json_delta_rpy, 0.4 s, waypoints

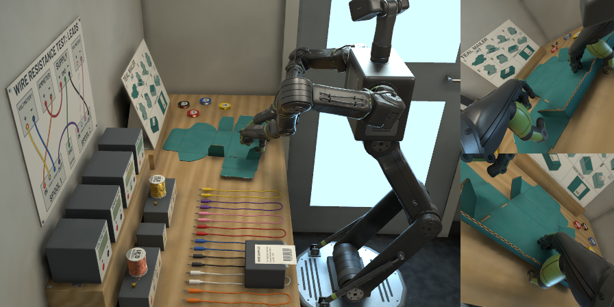R 399 -174 14, -2 0 -100, 99 -14 -1, 64, tips 15 22 124, 23 106 124, 6 94 121, -12 107 122, -29 104 102. L 452 0 71, 24 -17 -95, -76 57 -30, 29, tips 16 -17 107, 16 -78 108, 6 -43 75, -10 -40 66, -22 -39 59. Base. Camera 487 1630 1051, 2 -85 -53, -100 -2 0

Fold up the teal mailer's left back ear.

{"right": {"position": {"x": -7.2, "y": 0.4, "z": -16.5}, "rotation": {"roll": 0.3, "pitch": 3.5, "yaw": 0.6}, "grip": 0.51, "thumb": {"thumb_x": -0.6, "thumb_y": 2.2, "thumb_z": -0.2}, "index": {"index_x": -0.3, "index_y": -4.0, "index_z": 1.2}, "middle": {"middle_x": -0.7, "middle_y": -0.8, "middle_z": 1.8}, "ring": {"ring_x": 0.0, "ring_y": -0.4, "ring_z": 0.0}, "little": {"little_x": 0.0, "little_y": 0.1, "little_z": 0.0}}, "left": {"position": {"x": 0.5, "y": 0.4, "z": -42.1}, "rotation": {"roll": 0.0, "pitch": -0.1, "yaw": -0.2}, "thumb": {"thumb_x": -0.2, "thumb_y": -0.2, "thumb_z": 0.0}, "index": {"index_x": -0.1, "index_y": -0.1, "index_z": 0.0}, "middle": {"middle_x": 0.2, "middle_y": -0.1, "middle_z": -0.7}, "ring": {"ring_x": -0.1, "ring_y": -0.1, "ring_z": -0.3}, "little": {"little_x": 0.2, "little_y": 0.0, "little_z": 0.4}}}
